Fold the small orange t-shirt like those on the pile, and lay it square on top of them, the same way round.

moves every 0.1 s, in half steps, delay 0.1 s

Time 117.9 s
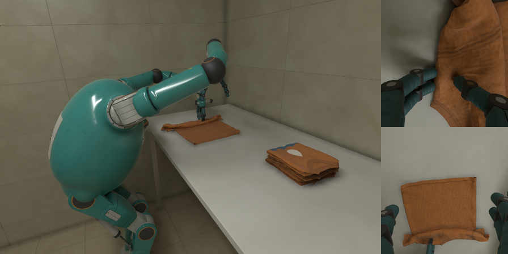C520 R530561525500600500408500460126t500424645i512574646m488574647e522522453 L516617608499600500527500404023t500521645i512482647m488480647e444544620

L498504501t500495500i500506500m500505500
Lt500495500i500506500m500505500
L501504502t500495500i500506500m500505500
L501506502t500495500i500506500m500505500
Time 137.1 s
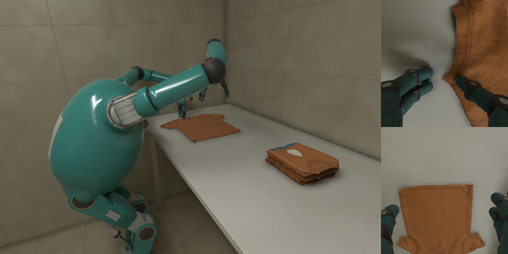C520 R530561525500600500408500460126t500424645i512574646m488574647e522522453 L484617630500600500532500405032t500525645i512476647m488476647e411539631

L502482499
L501474497
L501470497
L499470498
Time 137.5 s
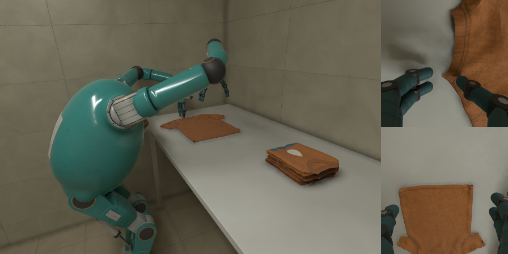C520 R530561525500600500408500460126t500424645i512574646m488574647e522522453 L484613630500600500532500405033t500525646i512476647m488476647e410538631

L499472498
L501476497
L501482497
hold
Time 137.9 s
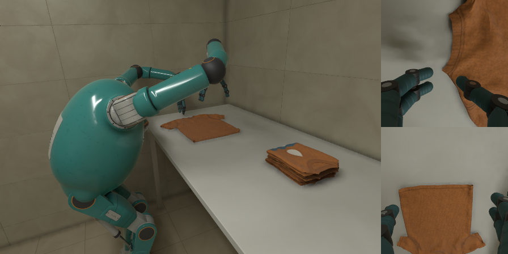C520 R530561525500600500408500460126t500424645i512574646m488574647e522522453 L484607630500600500532500405033t500525646i512476647m488476647e410537631

hold
hold
hold
Le505484496
Le508472493
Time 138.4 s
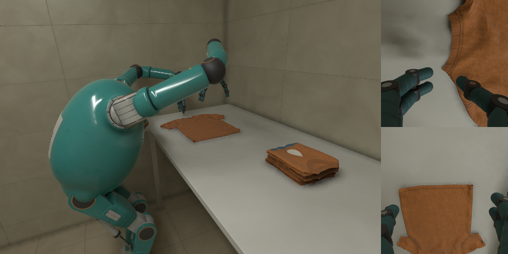C520 R530561525500600500408500460126t500424645i512574646m488574647e522522453 L484606629500600500532500405033t500525646i512476647m488476647e409536631

Le508474493
Le508476493
Le505472491
Le507472491
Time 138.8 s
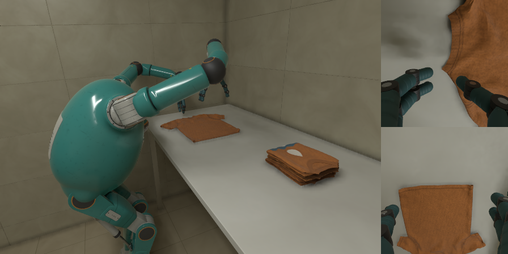C520 R530561525500600500408500460126t500424645i512574646m488574647e522522453 L484606629500600500532500405033t500525646i512476647m488476647e411531630

Le509474490
Le509474490
Le510470487
Le512470487
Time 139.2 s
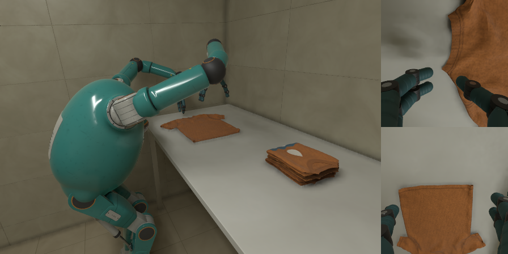C520 R530561525500600500408500460126t500424645i512574646m488574647e522522453 L484606629500600500532500405033t500525646i512476647m488476647e412525627

Le514472486
Le515468483
Le515470483
hold
